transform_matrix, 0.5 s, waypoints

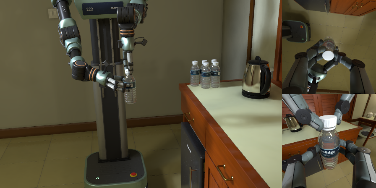R 666 85 190, 33 91 -26, 94 -35 0, 44, tips 0 -30 145, 12 31 146, -12 31 146. L 670 92 258, 0 1 -100, 100 5 0, 19, tips 0 19 145, 12 -15 146, -12 -20 146. Camera 2090 -8 642, -94 10 -33, 12 99 -4
right matrix: 0.092 0.938 0.334 0.666 0.246 -0.346 0.905 0.085 0.965 -0.001 -0.262 0.190; gripper: 0.044; thumb: 0.000 -0.030 0.145; index: 0.012 0.031 0.146; middle: -0.012 0.031 0.146
left matrix: -0.054 0.999 -0.004 0.670 0.999 0.054 0.006 0.092 0.006 -0.004 -1.000 0.258; gripper: 0.019; thumb: 0.000 0.019 0.145; index: 0.012 -0.015 0.146; middle: -0.012 -0.020 0.146

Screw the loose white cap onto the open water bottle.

right matrix: 0.093 0.938 0.333 0.666 0.246 -0.345 0.906 0.085 0.965 -0.002 -0.263 0.190; gripper: 0.029; thumb: 0.000 0.000 0.133; index: 0.012 0.007 0.139; middle: -0.012 0.007 0.139
left matrix: -0.054 0.999 -0.003 0.670 0.999 0.054 0.005 0.092 0.006 -0.003 -1.000 0.258; gripper: 0.030; thumb: 0.000 0.025 0.145; index: 0.012 -0.021 0.146; middle: -0.012 -0.026 0.146
